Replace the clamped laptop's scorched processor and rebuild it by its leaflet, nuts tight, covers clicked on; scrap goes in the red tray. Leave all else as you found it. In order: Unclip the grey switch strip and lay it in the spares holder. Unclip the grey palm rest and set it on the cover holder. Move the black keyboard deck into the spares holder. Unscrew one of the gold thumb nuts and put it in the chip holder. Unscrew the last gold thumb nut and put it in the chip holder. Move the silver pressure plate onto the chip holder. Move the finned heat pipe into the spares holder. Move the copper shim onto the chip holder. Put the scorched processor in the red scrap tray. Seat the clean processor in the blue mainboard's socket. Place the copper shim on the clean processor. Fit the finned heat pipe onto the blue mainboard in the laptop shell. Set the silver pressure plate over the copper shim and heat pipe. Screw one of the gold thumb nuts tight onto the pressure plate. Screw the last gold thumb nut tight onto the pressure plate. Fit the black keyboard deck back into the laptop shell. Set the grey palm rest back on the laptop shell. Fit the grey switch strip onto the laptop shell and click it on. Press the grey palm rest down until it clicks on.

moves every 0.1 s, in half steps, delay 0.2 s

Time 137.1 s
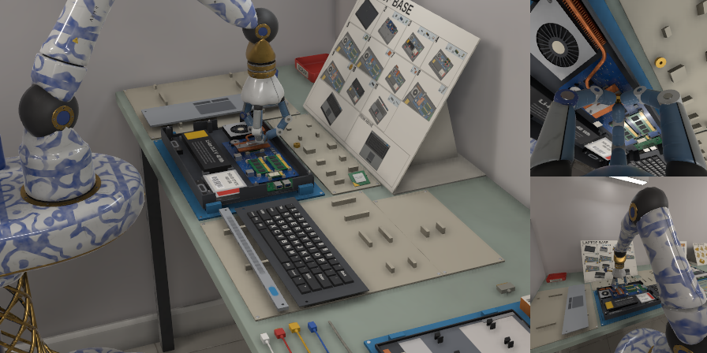C527 R487699682500600500578500437009t500487632i510506633m489506633e422591669

R498498499502386501500t500508495i490494492m511494491
R501498498502386501500
R501498498500386500500t500509494i488493491m513493490
R501498498500386500500
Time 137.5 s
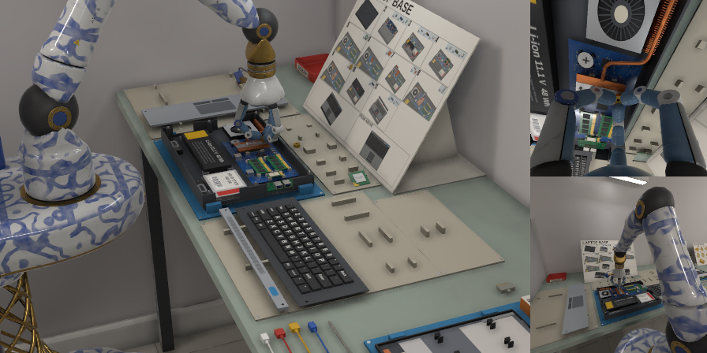C527 R487699682500600500599500517009t500487632i510506633m489506633e423590665

R500498500502386501500i487493490m514492489
R500498500502386501500
R500498500500386500500
R500498500500386500500
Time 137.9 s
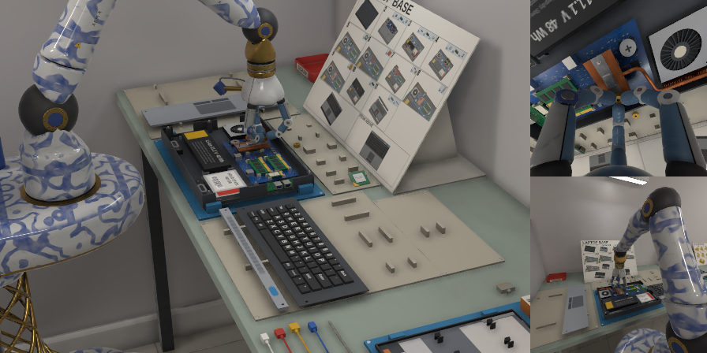C527 R487698682500600500552500585009t500487632i510506633m489506633e425590660

R500498500500386500500e504500487
R500500500500386500500
R500500500500386500500
R500498500502386501500
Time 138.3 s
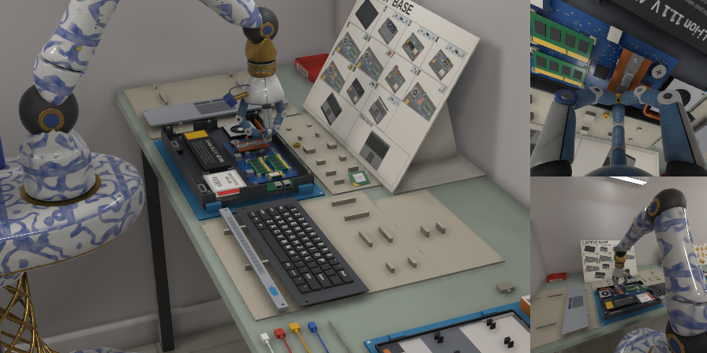C527 R487698682500600500469500595009t500487632i510506633m489506633e426590656

R500498500502386501500
R498498499501386498500
R498498499501394498500
R500498500500434500500
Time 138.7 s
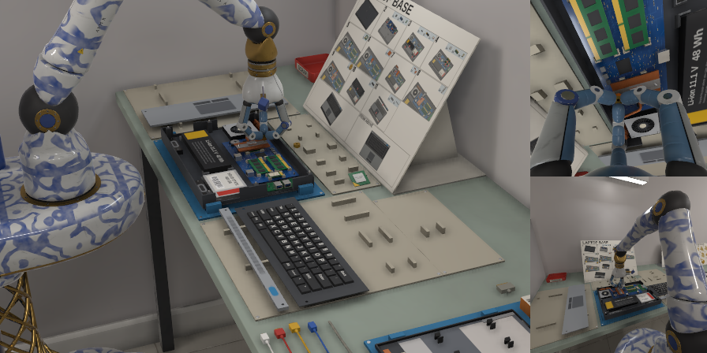C527 R487698682500600500408500539009t500487632i510506633m489506633e428590651

R502500501502476501500
R500500500
hold
Rt500510493
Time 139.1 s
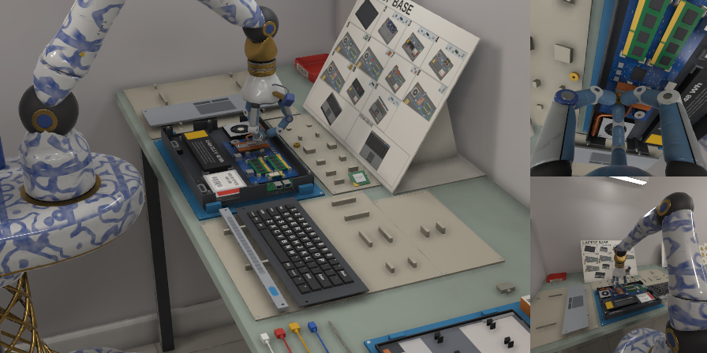C527 R487698682500600500401500489009t500487632i510506633m489506633e429591648

R500494500
R501486498500504500500
R508480493500518500500
R519478485498534499500
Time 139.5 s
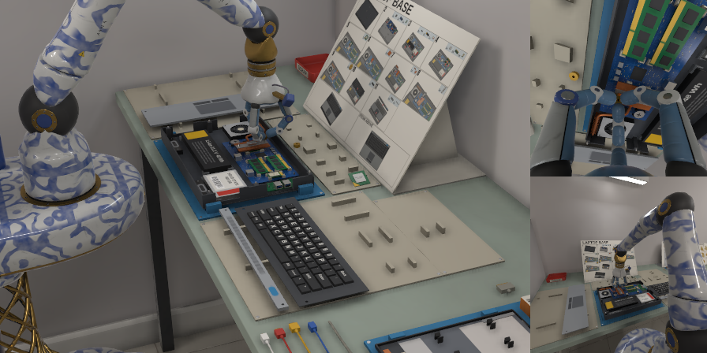C527 R487698681500600500401500489009t500487632i510506633m489506633e429590648

R532486476498556499500
R539494471499574502500
R544500466500580500500
R544502466500582500500
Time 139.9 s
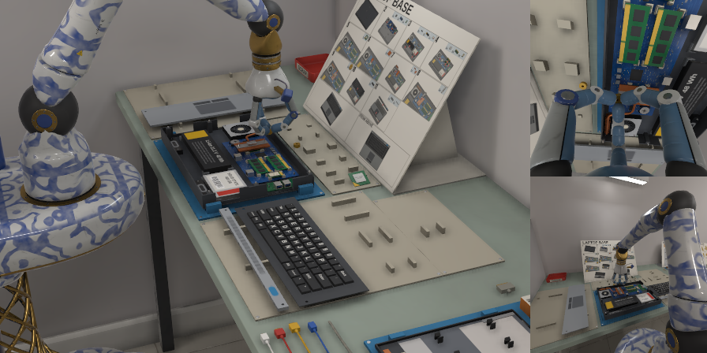C527 R491694678500600500401500514009t500487632i510506633m489506633e429590648

R544500466500582500500
R544500466498582499500
R542500465498582499500i488494491
R542502465500582500500
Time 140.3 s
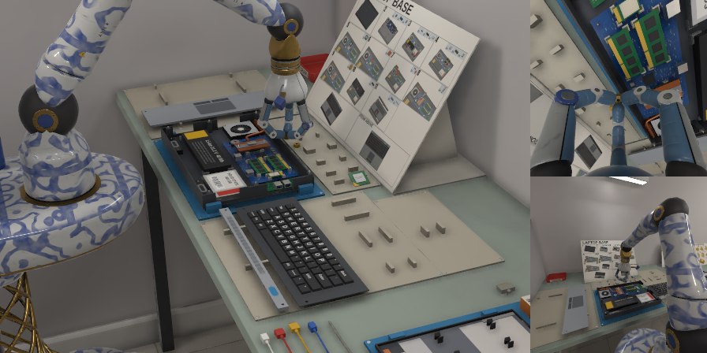C527 R500694671500600500427499569009t500487632i510506633m489506633e433593649

R544502466500582500500
R543504468498578499500
R536518473498566499500
R527532478500552500500
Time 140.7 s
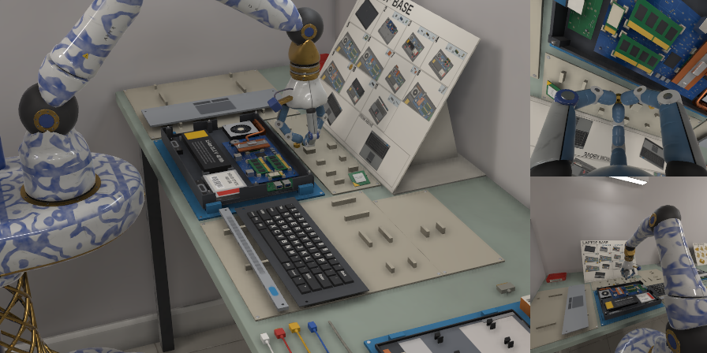C527 R510694664500600500481499598009t500488632i510506633m489506633e438597650

R515536488500530500500e519520512
R504530496
R498516499
hold
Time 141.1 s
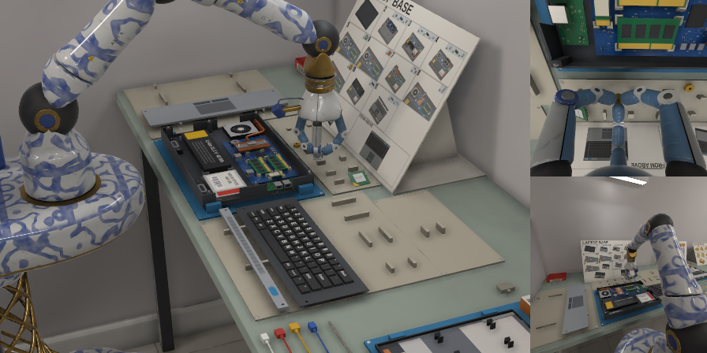C527 R516698659499600500518500598009t500488632i510506633m489506633e444603652

hold
R499500502
hold
hold
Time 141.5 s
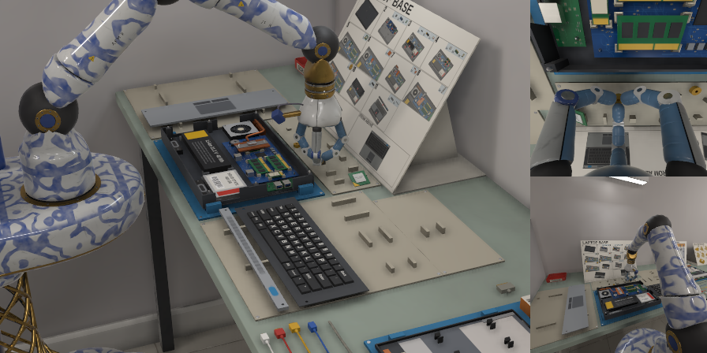C527 R516701659500600500519500598009t500488632i510506633m489506633e444603652

hold
R500510500
R499520502
R499522502
R500518500
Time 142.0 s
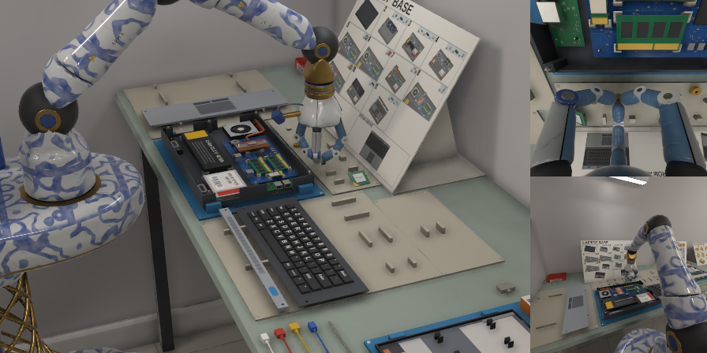C527 R516702659500600500519500598009t500488632i510506633m489506633e445603652

R498510499
hold
R500500500
hold
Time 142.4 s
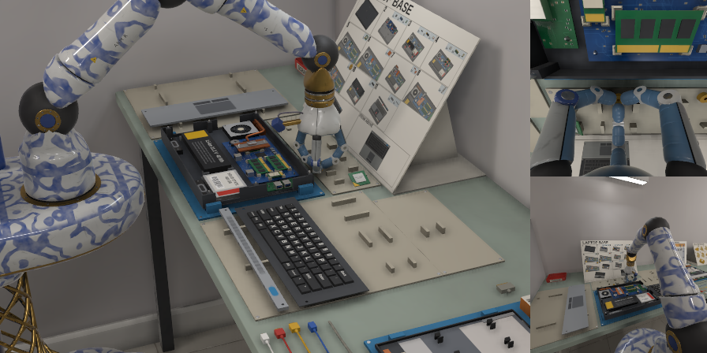C527 R516706660500600500519500598009t500488632i510506633m489506633e446605653

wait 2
Rt500505496i494497496m508496495
Rt500500499i499500500m501500500
Rt500499500i501500500m499500500
Rt500498500i502501500m498501500
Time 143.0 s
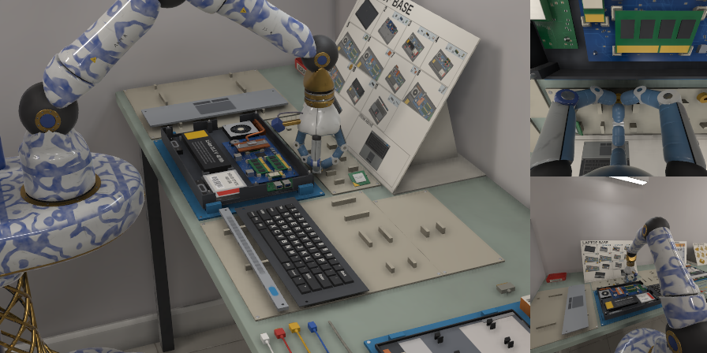C527 R516706660500600500519500598009t500488632i510506633m489506633e446605653

Rt500497500i503502500m497502500
Rt500495500i505503500m496503500
Rt500493500i507504500m494504500
hold
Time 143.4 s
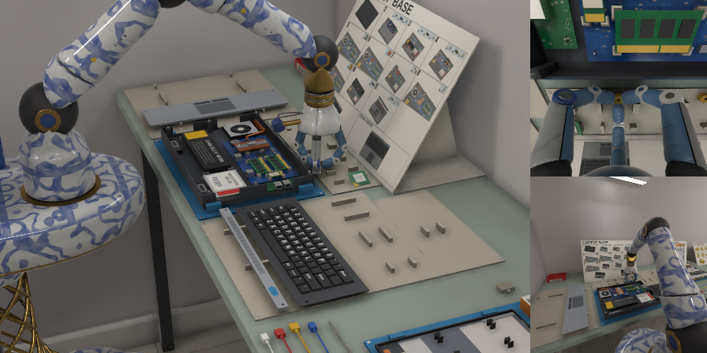C527 R516706660500600500519500598014t500485632i512507633m487507633e446605653

hold
hold
hold
hold
hold
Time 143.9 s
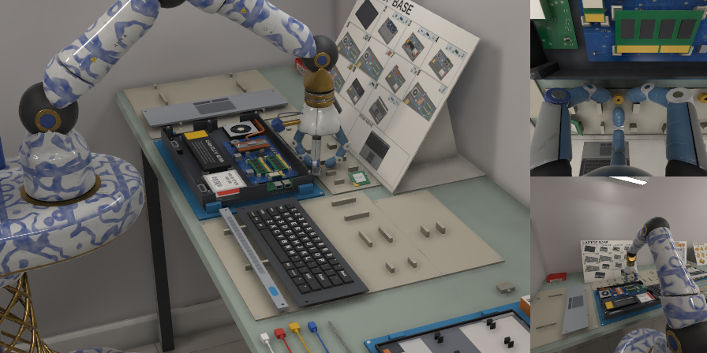C527 R516706660500600500519500598027t500478632i519511633m481511633e446605653

hold
R500490500
R500474500
R494454504500498500500
R480440512500492500500
R459446524500482500500
